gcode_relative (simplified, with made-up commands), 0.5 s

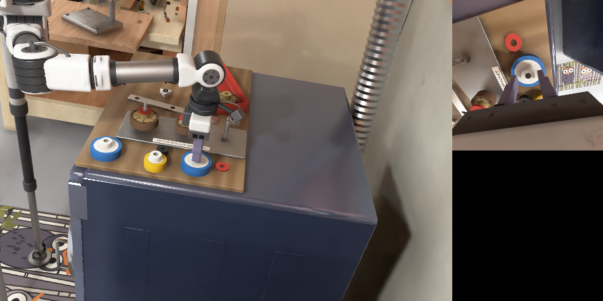R 753 -268 62, 0 0 -100, -2 -100 0, 40. Base. Camera 784 -1221 773, 3 81 -59, 99 7 15

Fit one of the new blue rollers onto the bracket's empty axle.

G91 G1 X-0.1 Y-1.1 Z-13.1 A0.0 B0.2 C0.0 S40.1
